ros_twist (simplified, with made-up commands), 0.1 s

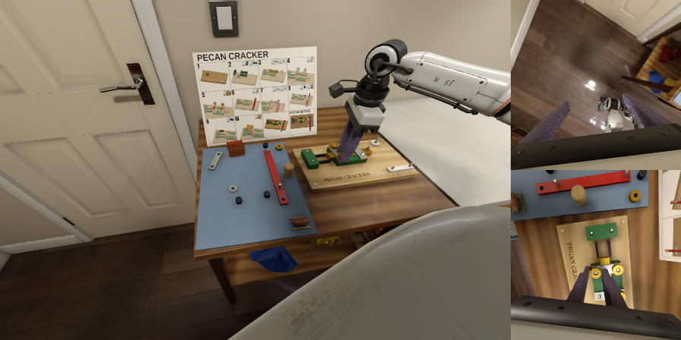R 390 -487 61, 0 0 -100, 81 -58 0, 30. L 347 350 190, 0 0 -100, 33 -94 0, 128. Base. Head -29 46. Camera 140 -40 442, 61 -34 -72, -49 -87 0

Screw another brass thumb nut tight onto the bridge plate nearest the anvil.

right_twist: {linear: {x: 0.000, y: 0.000, z: 0.000}, angular: {x: 0.00, y: 0.00, z: 0.15}}
right_gripper: {position: 0.030}
left_twist: {linear: {x: 0.000, y: 0.000, z: 0.000}, angular: {x: 0.00, y: 0.00, z: 0.00}}
left_gripper: {position: 0.128}
cmd_vel: {linear: {x: 0.000, y: 0.000}, angular: {z: 0.00}}
head: {pan: 0.00, tilt: 0.00}
